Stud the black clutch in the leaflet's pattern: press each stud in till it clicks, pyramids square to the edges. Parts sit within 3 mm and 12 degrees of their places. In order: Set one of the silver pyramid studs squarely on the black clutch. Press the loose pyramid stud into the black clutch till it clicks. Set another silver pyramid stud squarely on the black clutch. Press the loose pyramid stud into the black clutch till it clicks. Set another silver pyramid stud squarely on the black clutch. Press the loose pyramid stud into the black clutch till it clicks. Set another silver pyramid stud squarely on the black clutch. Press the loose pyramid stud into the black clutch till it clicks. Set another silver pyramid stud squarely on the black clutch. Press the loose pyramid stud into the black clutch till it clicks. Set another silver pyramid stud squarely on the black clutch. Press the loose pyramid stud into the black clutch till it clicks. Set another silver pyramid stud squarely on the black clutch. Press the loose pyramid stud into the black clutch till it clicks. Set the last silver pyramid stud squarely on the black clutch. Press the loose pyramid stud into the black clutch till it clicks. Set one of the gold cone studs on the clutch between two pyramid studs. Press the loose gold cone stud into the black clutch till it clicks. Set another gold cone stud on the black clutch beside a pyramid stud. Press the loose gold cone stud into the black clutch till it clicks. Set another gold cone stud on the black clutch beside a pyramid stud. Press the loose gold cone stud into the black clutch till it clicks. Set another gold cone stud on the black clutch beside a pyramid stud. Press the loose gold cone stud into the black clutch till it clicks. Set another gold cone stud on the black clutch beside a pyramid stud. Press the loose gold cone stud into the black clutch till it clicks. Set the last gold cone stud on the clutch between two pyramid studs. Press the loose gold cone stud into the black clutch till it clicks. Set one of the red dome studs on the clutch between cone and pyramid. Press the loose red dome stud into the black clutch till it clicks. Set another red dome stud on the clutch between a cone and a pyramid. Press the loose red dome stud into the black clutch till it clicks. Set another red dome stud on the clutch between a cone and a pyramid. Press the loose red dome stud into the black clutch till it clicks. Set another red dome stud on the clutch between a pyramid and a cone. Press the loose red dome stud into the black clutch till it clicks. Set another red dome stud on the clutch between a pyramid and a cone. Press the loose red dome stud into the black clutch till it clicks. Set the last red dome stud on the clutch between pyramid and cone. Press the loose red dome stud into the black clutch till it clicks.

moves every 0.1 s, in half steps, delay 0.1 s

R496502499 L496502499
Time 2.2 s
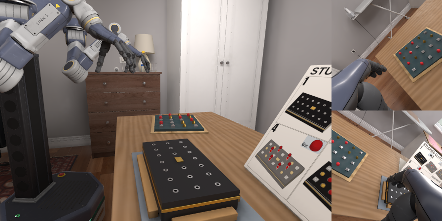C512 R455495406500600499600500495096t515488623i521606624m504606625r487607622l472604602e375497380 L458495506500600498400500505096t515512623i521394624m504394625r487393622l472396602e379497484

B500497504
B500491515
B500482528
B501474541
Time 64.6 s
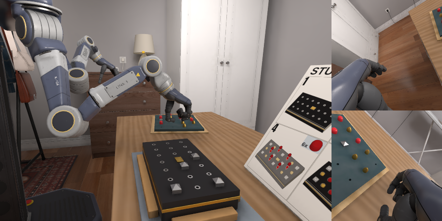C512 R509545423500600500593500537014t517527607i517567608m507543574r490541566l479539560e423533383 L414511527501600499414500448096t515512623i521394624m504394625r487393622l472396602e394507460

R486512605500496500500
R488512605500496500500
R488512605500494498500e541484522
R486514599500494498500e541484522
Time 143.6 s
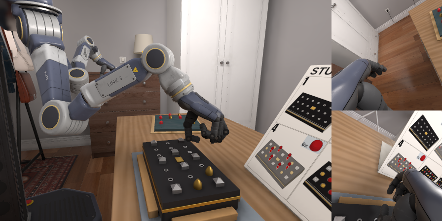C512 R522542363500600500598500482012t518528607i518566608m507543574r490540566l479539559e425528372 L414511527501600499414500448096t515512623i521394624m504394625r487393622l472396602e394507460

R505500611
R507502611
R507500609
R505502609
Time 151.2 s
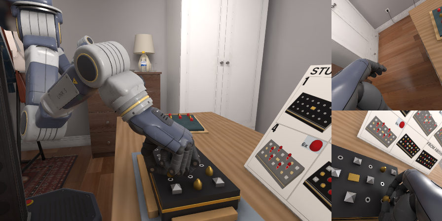C512 R499546327500600500598500482003t518534606i518560607m507544564r490543557l478541552e413530367 L414511527501600499414500448096t515512623i521394624m504394625r487393622l472396602e395507460

R496508501
hold
hold
Rt500502500i500497499
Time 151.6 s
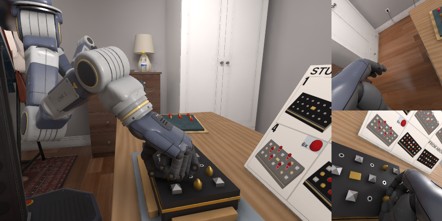C512 R499548327500600500598500482003t518534606i518559607m507544564r490543557l478541552e413530368 L414511527501600499414500448096t515512623i521394624m504394625r487393622l472396602e395507460

Rt500501500i500499500
Rt500499500i500501500
Rt500498500i500502500
Rt500497500i500503500
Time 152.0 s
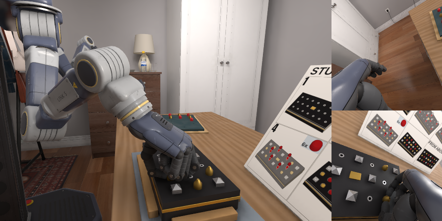C512 R499548327500600500598500482005t518533606i518561607m507544564r490543557l478541552e413530368 L414511527501600499414500448096t515512623i521394624m504394625r487393622l472396602e395507460

hold
Rm500500501r500500501l500500501
Rt500499500i500501500m500499505r500500502l500500503
R498496500m500500506r500497504l501498505
R498482500i499501500m500500506r500497504l500498504
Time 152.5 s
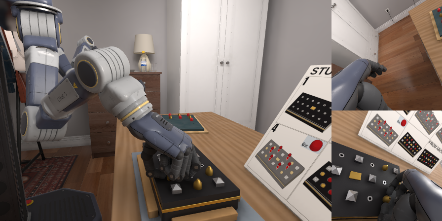C512 R499548327500600500598500482008t518530606i518563607m507544566r490542558l478541553e413530368 L414511527501600499414500448096t515512623i521394624m504394625r487393622l472396602e395507460

R498470500m500500505r500499502l500500503
R498476500r500500502l500500502
Rr500500502l501499502
Rm500500501l501499502
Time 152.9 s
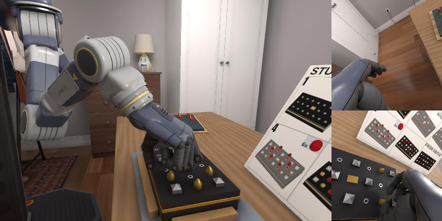C512 R499544327500600500598500482009t518530606i518564607m507543573r490540562l478540558e414529366 L414511527501600499414500448096t515512623i521394624m504394625r487393622l472396602e395507460

Rr500500502
Rr500500502
hold
hold
R496500499
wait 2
